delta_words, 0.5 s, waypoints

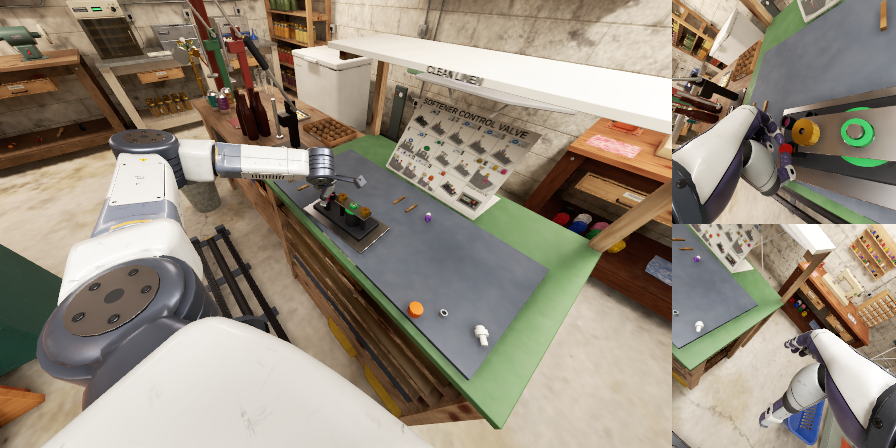R 420 206 -97, 0 100 0, 60 0 80, 96, tips 15 -12 123, 21 106 124, 4 106 125, -13 107 122, -28 104 102. L -34 486 560, -17 99 3, -20 0 -98, 3, tips 17 -33 106, 18 -58 108, 7 -44 66, -10 -41 59, -22 -41 54. Base. Head 37 47. Camera 1401, 0 73 68, 100 0 0

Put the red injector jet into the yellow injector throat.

L right 1 down 9 away 1 tipaway 1 close 3t500499499i501504498m500500500r500500500l500500500 B500500500 E500500
